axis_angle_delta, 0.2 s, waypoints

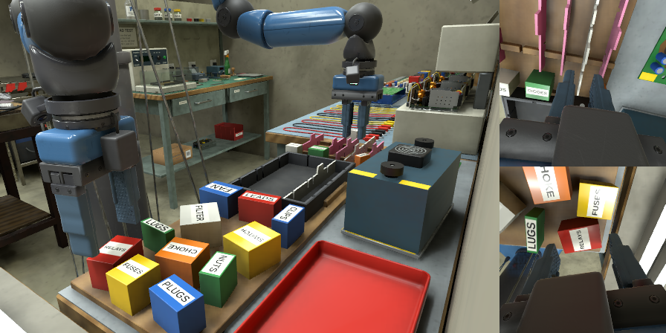R 366 -355 82, 0 0 -100, 24 -97 0, 64. L 491 189 86, 0 0 -100, 100 -4 0, 22. Base. Camera 699 -567 281, -51 79 -34, 85 53 -3

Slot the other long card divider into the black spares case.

right position: 0.0 0.0 0.0
left position: 0.3 2.4 -0.2; rotation: 0.99 -0.14 0.07 0.3
base: 0.0 0.0 0.0
